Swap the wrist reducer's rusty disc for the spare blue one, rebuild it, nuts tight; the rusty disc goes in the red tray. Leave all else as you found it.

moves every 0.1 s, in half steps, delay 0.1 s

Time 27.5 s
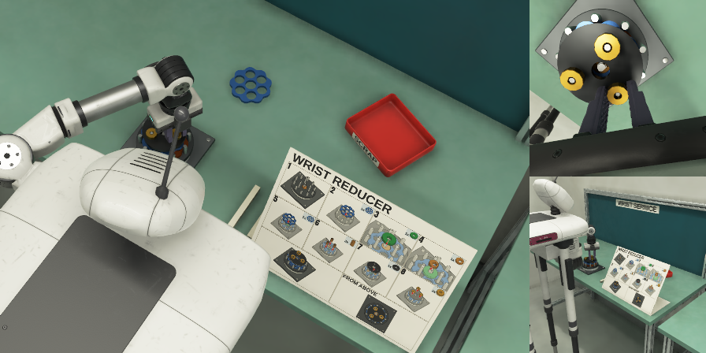C562 R481929501500600499580500560024e404874452

R502496501500382500500e511450489
R502496501500382500500e508464492
R502496501500382500500e502488499
R502496501500382500500e499502502
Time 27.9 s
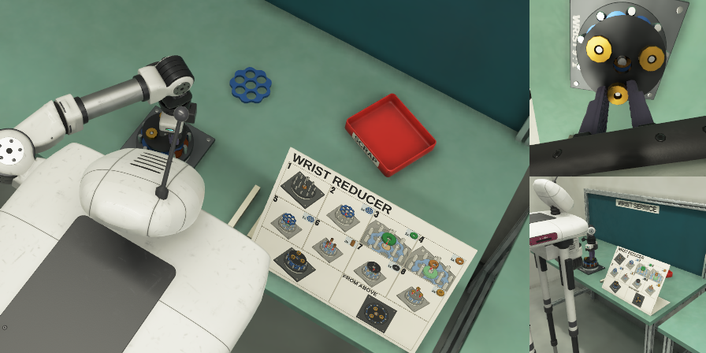C562 R481929501500600499504501600024e406865450

R502496501500382500500e501500502
R502496501500382500500e500498500
R502496501500382500500e498500499
R501494502500380500500e502490499
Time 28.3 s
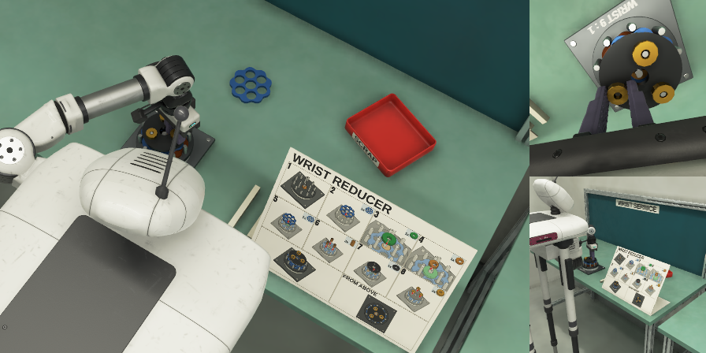C562 R481929501500600499425500566024e406865450

R501494502500380500500e499502502
R501494502500382500500e499496498
R501494502500382500500e499502502
R499494502500382500500e501496498
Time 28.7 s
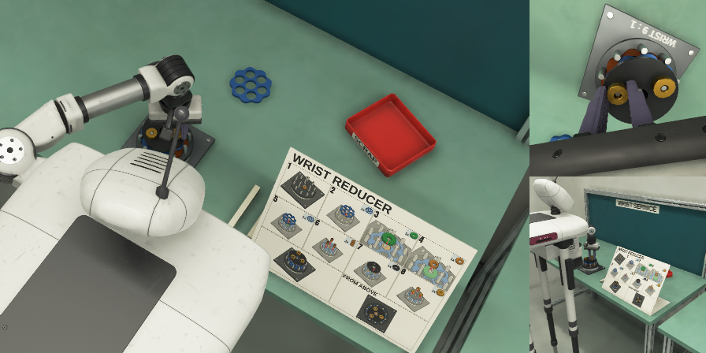C562 R481928501500600499401500483024e406864450

R499494502500384500500e498504499
R499494502500392500500e501496498
R500494500500406500500e499508504
R500498500499444502500e496518507
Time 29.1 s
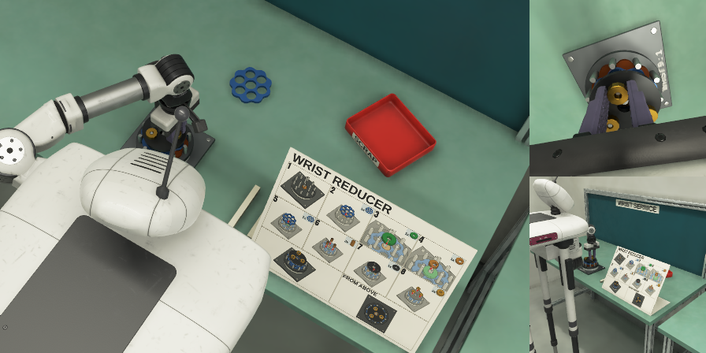C562 R481928501501600499448499414024e406864450

R500500500500480500500
hold
R500500500
R500496500500504500500
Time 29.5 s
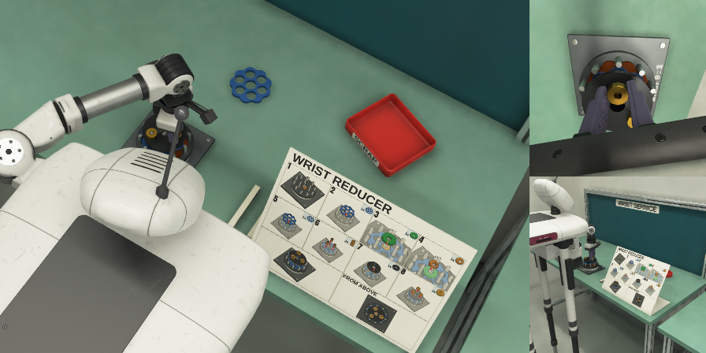C562 R481927501501600499472499404024e405867450

R501476504500524500500
R503456511500548500500
R508462539500576500500
R516482571500598500500
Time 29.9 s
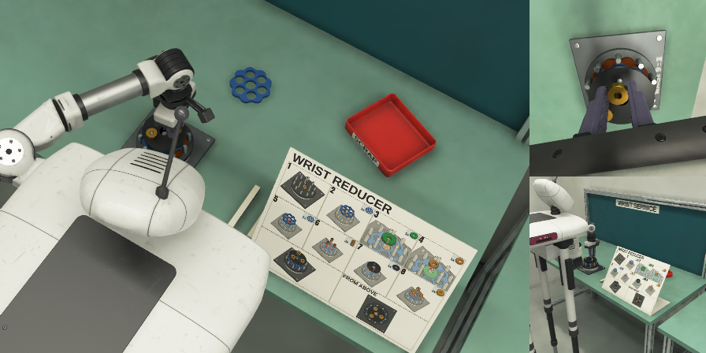C562 R481923502501600499455499411024e406867451

R519500588500608500500
R519508590502610501500
R518516584502608501500
R517528573502608501500e533546555
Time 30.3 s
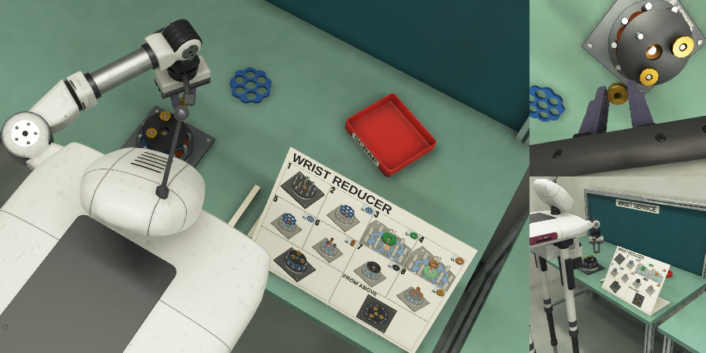C562 R485921519500600498405500468024e413874466

R513542559502610499500
R510554548502610499500
R506568533502610501500
R505578520502608501500
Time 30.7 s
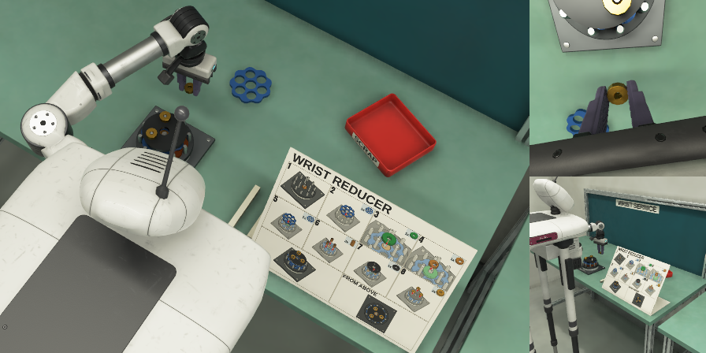C562 R488930533500600499412501547024e419883475

R502580509500600500500
R499572504501584498500
R500554500501552498500
R500536500500524500500
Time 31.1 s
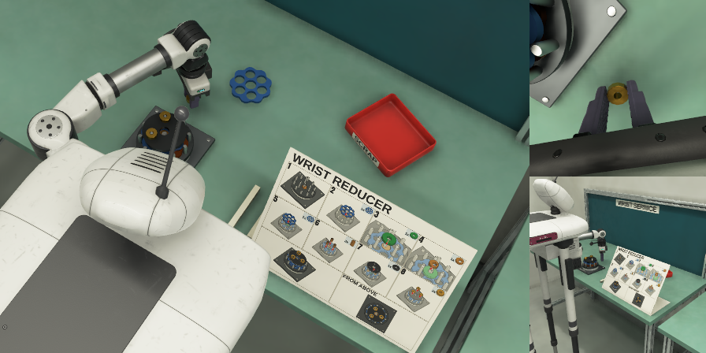C562 R488946536500600499466501594024e419893477

hold
R500504500
hold
hold
R500502500500500500510
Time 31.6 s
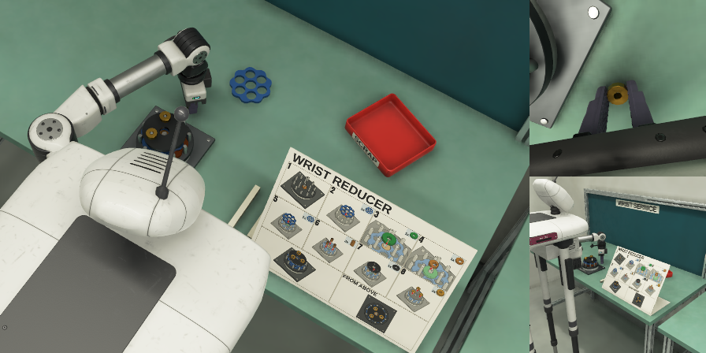C562 R488951535500600499477501597024e419895477

R500500500
hold
hold
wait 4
R500474500500506500500
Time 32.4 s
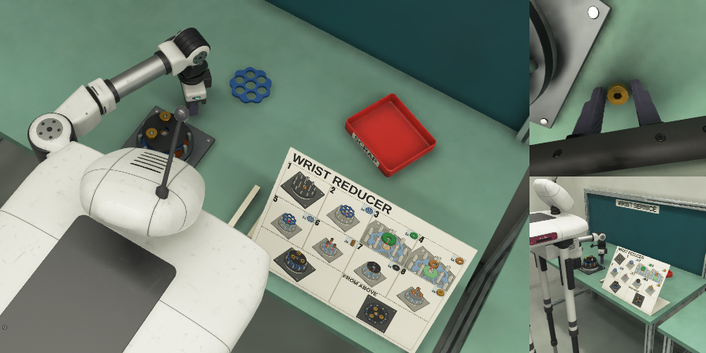C562 R489951535500600499477501597034e419895477

R500450500500520500500
R499434498500550500500e502472501
R499428498500580500500e502476501
R494430492500594500500
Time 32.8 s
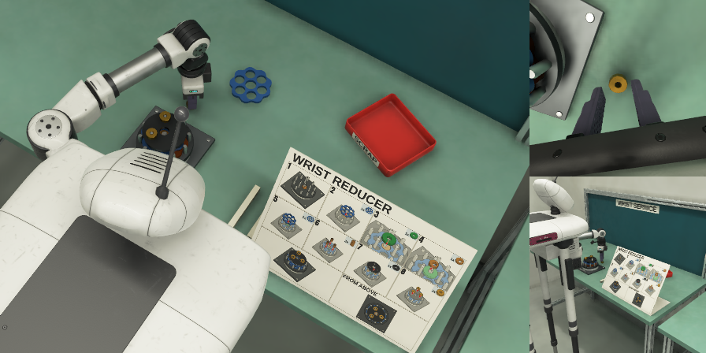C562 R488942535500600499495501600034e420891477

R490436485500598500500e490452485
R486448475500598500500e484454477
R482458468500598500500e479456469
R474470458498598499500e473464462
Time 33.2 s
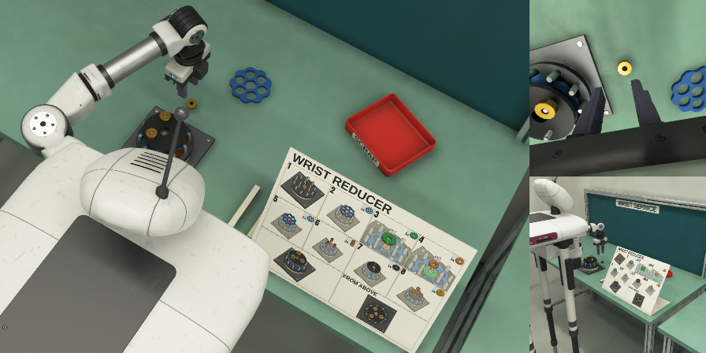C562 R486928532500600500563500578034e418883474

R470478450498598499500
R466488443500598500500e462492448
R463500440500594500500e459490439
R467502447500578500500e466502449
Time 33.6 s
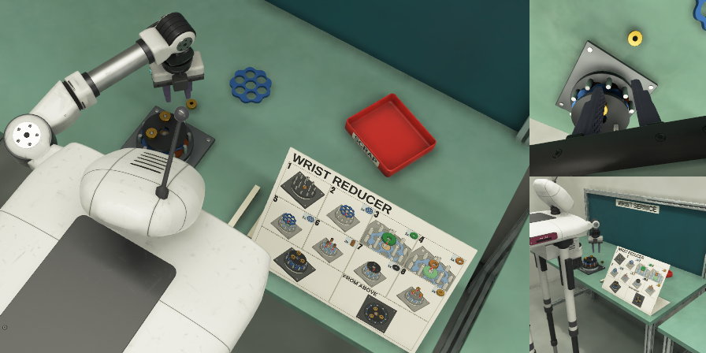C562 R480923522500600499599500516034e411878465

R474502460500558500500e477512465
R485504477498532501500
hold
R500500500500500500500
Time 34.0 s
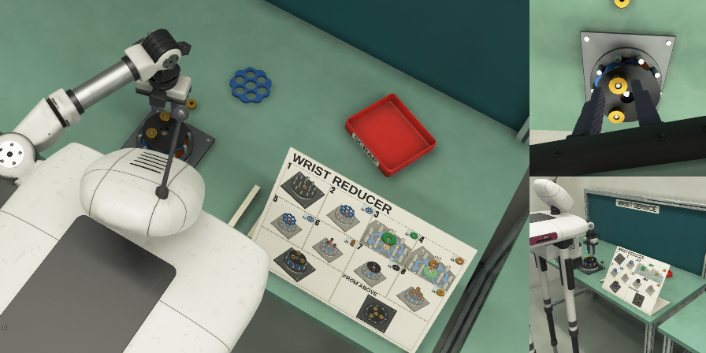C562 R474923513500600499596500472034e405879456

hold
R500502500
R502512501
R502522501
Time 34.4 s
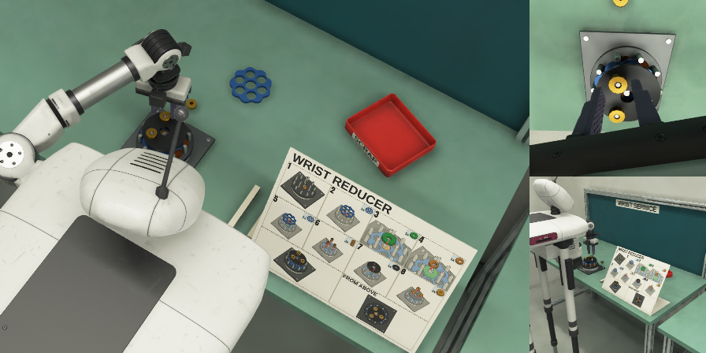C562 R474923513500600499596500471034e405879456

R500522500
R500520500
R500516500
R500510500
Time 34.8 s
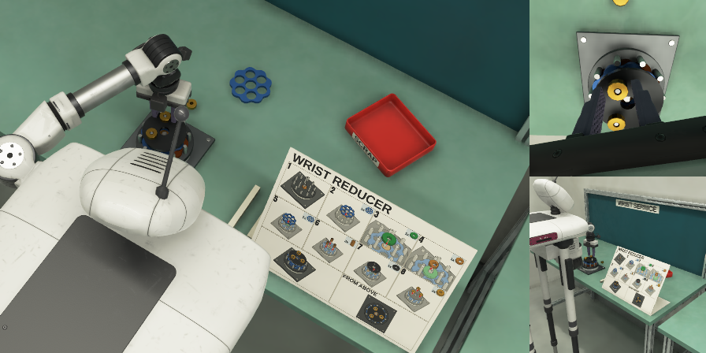C562 R474928513500600499596500472034e405882456

R500506500
R500502500
hold
R500500500500500500466
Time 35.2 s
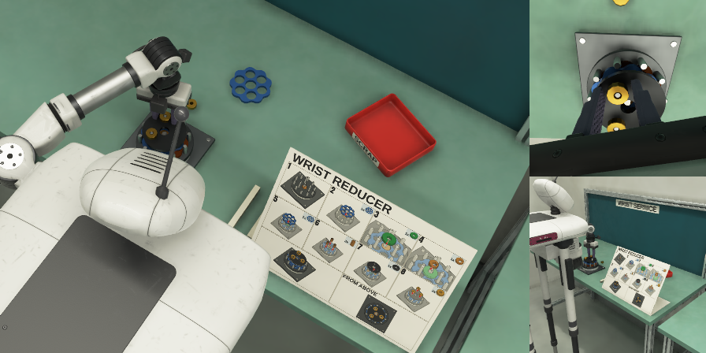C562 R474929513500600499596500472034e405882456

hold
hold
hold
hold
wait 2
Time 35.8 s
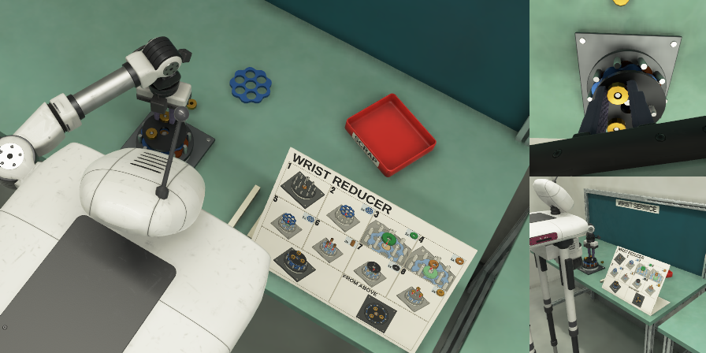C562 R474929513500600499596500472024e405882456

hold
R500500500500462500500
R500500500500424500500
R500500500500402500500
R500500500500394500500
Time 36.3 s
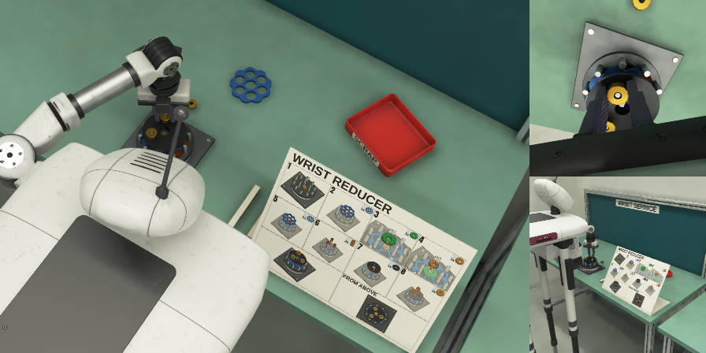C562 R474929513500600499600500507024e405881456

R500500500500390500500
R500500500500390500500
R500498500500390500500
R502498501500390500500
